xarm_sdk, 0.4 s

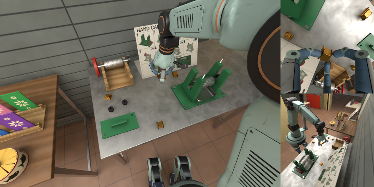R 468 86 155, 1 1 -100, -37 93 1, 34, tips 0 -26 133, 22 13 132, -21 12 132. Base. Camera 64 207 593, 57 -3 -82, -5 -100 0
arm.set_servo_cartesian([468.1, 86.4, 155.3, 179.7, 0.6, -158.1])
arm.set_gripper_position(203)
arm.move_thumb(0.0, -25.7, 132.8)
arm.move_index(21.6, 12.7, 132.2)
arm.move_middle(-21.1, 11.8, 132.1)
base.move(0.0, 0.0, 0.0)

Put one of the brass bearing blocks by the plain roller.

arm.set_servo_cartesian([457.9, -1.6, 200.2, 180.2, 0.4, -161.3])
arm.set_gripper_position(115)
arm.move_thumb(0.0, -15.7, 126.7)
arm.move_index(9.5, 3.9, 124.2)
arm.move_middle(-9.0, 4.4, 124.7)
base.move(0.1, 0.0, 0.0)
